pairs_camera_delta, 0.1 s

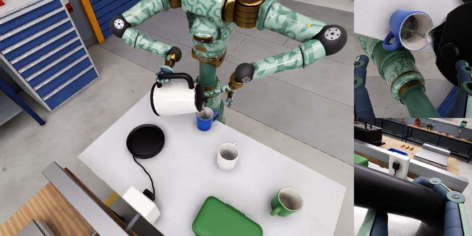R -62 -142 798, -29 80 -52, -94 -34 0, 0, tips 0 4 90, 0 7 93. L 174 -73 831, -34 48 81, -90 -41 -14, 83, tips 0 50 96, 0 -50 97. Camera 823, -7 -60 -79

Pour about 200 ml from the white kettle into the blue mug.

R: position x=+1 y=-2 z=-5 rotation rx=+0.7 ry=-0.3 rz=+0.2 thumb thumb_x=+0 thumb_y=+20 thumb_z=-20 index index_x=+0 index_y=-38 index_z=-45 | L: position x=+0 y=+0 z=+0 grip=-1 thumb thumb_x=+0 thumb_y=+1 thumb_z=+0 index index_x=+0 index_y=+0 index_z=+0
